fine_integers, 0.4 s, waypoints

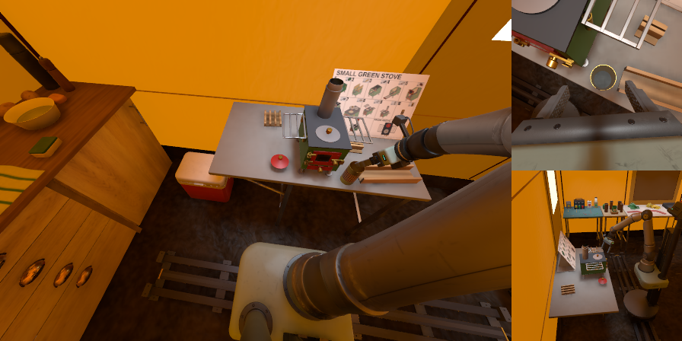R 434 -194 177, 37 23 -90, 51 -86 0, 89. Base. Camera 3 159 668, 56 8 -82, 13 -99 0
43448,-19356,17665,-28443,-7792,-6487,8857,0,0,0

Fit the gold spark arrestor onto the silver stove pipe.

44003,-20952,12674,-27967,-9031,-6383,8857,-1,19,0
